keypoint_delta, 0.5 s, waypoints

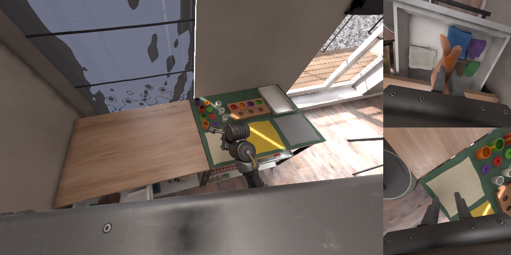R 164 655 325, -6 97 24, 9 -23 97, 33. L -445 756 -34, 0 100 0, -97 0 -24, 10. Base. Head -6 57. Camera 1588, 0 84 54, 100 0 0

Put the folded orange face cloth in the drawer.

R500500500 L465549468504501500496501498
